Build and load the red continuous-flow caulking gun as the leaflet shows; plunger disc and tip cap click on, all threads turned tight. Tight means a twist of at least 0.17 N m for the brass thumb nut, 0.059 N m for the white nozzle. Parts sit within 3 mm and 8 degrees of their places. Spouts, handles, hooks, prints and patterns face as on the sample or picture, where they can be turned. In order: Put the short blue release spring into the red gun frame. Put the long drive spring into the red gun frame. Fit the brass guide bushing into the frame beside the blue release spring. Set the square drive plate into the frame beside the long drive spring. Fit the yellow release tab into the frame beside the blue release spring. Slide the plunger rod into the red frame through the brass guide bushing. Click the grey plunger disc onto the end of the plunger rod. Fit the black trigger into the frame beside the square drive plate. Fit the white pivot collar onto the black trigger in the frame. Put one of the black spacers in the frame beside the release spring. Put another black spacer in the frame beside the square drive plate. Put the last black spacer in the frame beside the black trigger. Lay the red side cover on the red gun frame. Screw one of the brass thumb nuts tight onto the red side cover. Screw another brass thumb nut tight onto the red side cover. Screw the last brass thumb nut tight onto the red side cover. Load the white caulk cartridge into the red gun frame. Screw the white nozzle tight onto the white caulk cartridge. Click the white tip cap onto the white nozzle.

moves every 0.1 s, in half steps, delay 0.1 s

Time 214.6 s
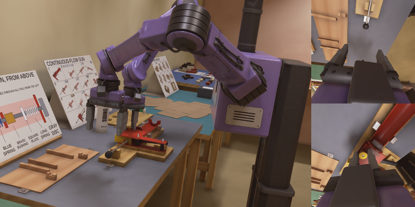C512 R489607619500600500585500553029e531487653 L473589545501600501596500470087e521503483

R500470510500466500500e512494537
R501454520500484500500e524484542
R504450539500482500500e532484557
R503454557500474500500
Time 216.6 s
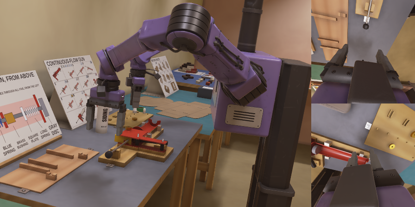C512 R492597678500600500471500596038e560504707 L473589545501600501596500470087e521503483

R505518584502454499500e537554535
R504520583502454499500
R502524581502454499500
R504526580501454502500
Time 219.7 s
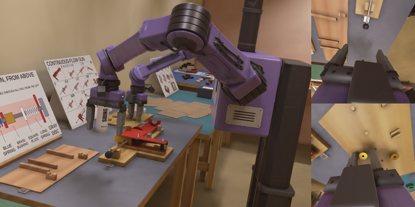C512 R493621710501600500423501563038e566524716 L473589545501600501596500470087e521503483

R500500500500500500481
hold
hold
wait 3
R500492500500500500492
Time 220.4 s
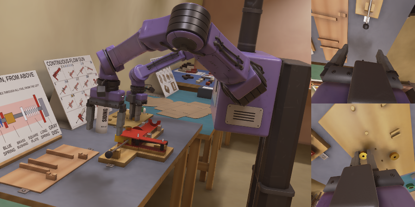C512 R493621710501600500423501563023e566524716 L473589545501600501596500470087e521503483

R502482499
R501460492500496500500
R503444482500490500500
R502434467500480500500
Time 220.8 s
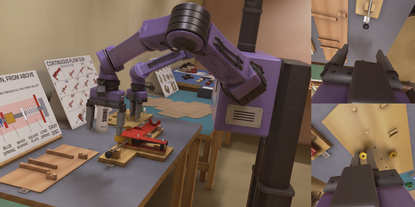C512 R493617709500600500422500562023e567524717 L473589545501600501596500470087e521503483

R503436453500470500500
R504446442500462500500
R505456434500458500500
R504466427500456500500e493488495
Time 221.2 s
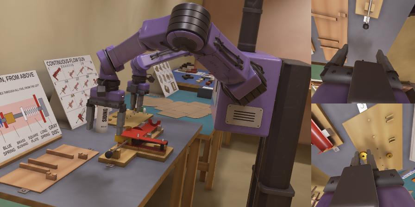C512 R494606701500600500412500548023e570522717 L473589545501600501596500470087e521503483

R504472424500456500500
R505476418499454498500
R505480418499454498500
R505484415499452498500
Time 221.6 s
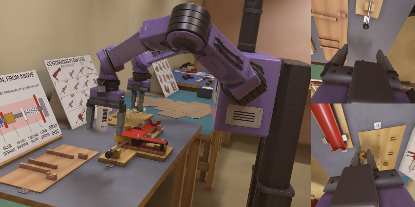C512 R494602688500600500403500523023e569519716 L473589545501600501596500470087e521503483

R505486415498452501500
R507490414498454501500e469482484
R505490415498454501500e465484483
R506492417500454500500
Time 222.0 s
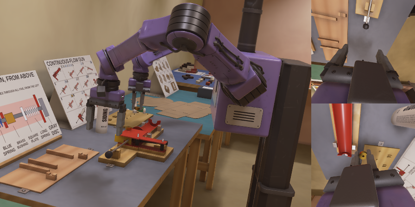C512 R495599673500600500400500495023e564514713 L473589545501600501596500470087e521503483

R505492418500454500500
R505496418500456500500
R505496418497456500500
R505498418497456500500
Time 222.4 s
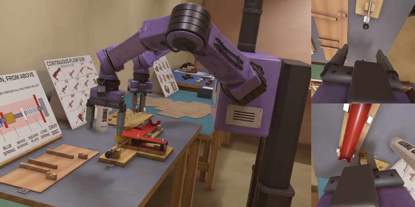C512 R496598659500600501405501468023e556510709 L473589545501600501596500470087e521503483

R506498420497456500500e453490469
R506500420500456500500e451492466
R506500417500456500500
R505502415500454500500
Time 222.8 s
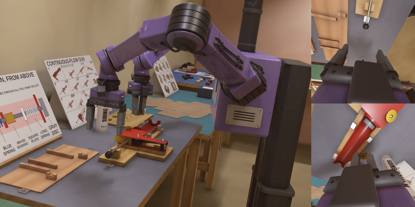C512 R497598646500600501417501445023e548508703 L473589545501600501596500470087e521503483

R505502415497454500500
R505502415497454500500
R505502415498454501500e450502453
R506504417498454501500
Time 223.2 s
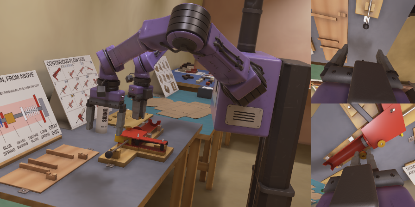C512 R498599633501600500433501426023e539506695 L473589545501600501596500470087e521503483

R505504415498454501500
R505506415500454500500
R505508415500454500500
R505510415500458500500e453516440
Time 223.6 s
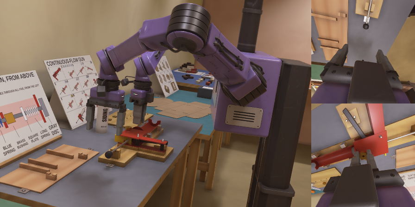C512 R498599616500600501458501409023e530507686 L473589545501600501596500470087e521503483

R505510418497464500500
R506510432497476500500
R503510451498486501500
R504506473
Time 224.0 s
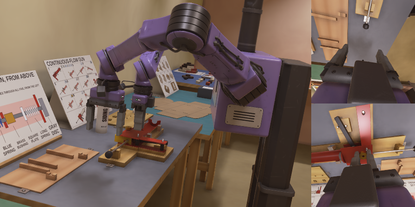C512 R499601603500600500477500403023e523509676 L473589545501600501596500470087e521503483

hold
hold
hold
hold
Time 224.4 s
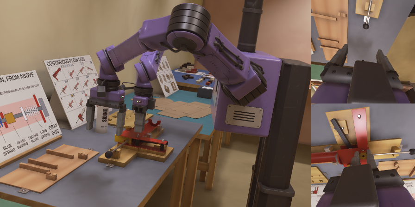C512 R500602601500600500479500402023e521509673 L473589545501600501596500470087e521503483

R500500500
hold
R500502500
R500504500
R498508501
R498510501
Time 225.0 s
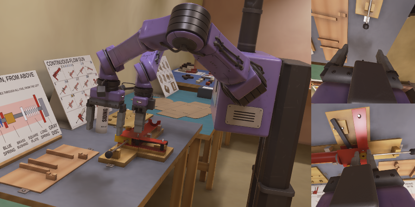C512 R499602601500600500479500402023e521510673 L473589545501600501596500470087e521503483

R501512502
R501512502
R501510502
R500510500
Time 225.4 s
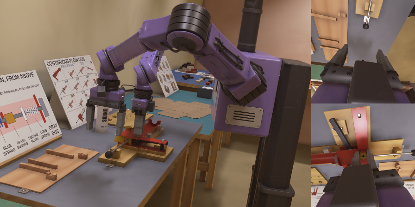C512 R499604601500600500479500402023e521510672 L473589545501600501596500470087e521503483

R500508500
R500508500
hold
hold
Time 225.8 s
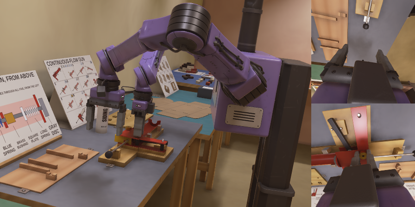C512 R499606601500600500479500402022e520511672 L473589545501600501596500470087e521503483

R500502500500544500500
R500502500500588500500e506472479
R500502500500624500500
R500502500500634500500e512456467
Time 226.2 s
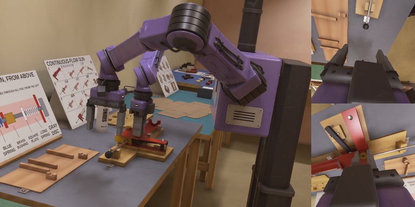C512 R499606601500600500451500413022e520509670 L473589545501600501596500470087e521503483

R499502498500636500500
R499502498500636500500e514454457
R499502498500634500500
R499502498500634500500
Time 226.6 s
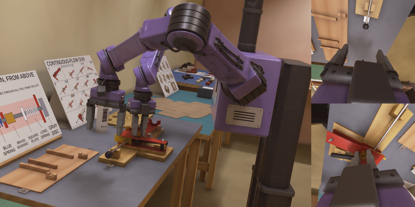C512 R499606601500600500403500474022e523501664 L473589545501600501596500470087e521503483

R499502498501634502500e522454445
R499502498501634502500
R499502498501634502500
R499502498498634501500
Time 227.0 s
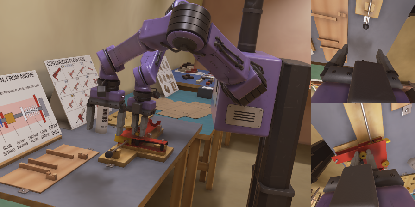C512 R499606601500600500414500551022e526493655 L473589545501600501596500470087e521503483

R497502500500636503500e530464436
R497502500501636502500
R498502501501634502500
R498502501501634502500
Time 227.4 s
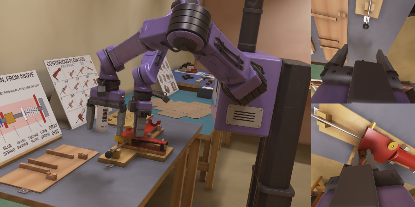C512 R499606601500600500477500597022e531487645 L473589545501600501596500470087e521503483

R498502501501634502500
R498502501501634502500
R498502501501634502500e523492455
R498502501501634502500e512498477
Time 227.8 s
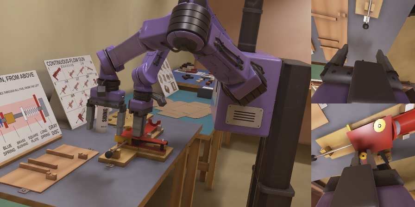C512 R499606601500600500553500585022e537483634 L473589545501600501596500470087e521503483

R498502501501634502500e503500495
R498502501500634500500e502500496
R498502501500634500500e505498488
R500502500500626500500e504498489
